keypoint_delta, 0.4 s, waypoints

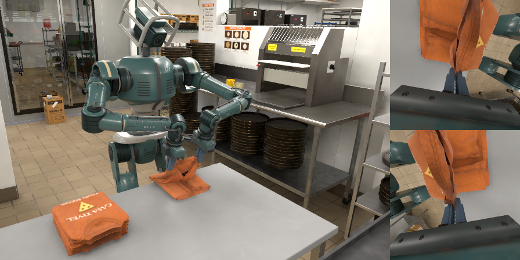R -94 557 1171, -17 96 23, 54 28 -79, 4. L 30 559 1261, -17 96 24, -54 -29 79, 4. Base. Camera 675, 1 32 95, 100 -2 0

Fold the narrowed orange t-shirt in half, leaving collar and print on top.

R514520476496495507490495515 L515520477496495508491495516 B500500500
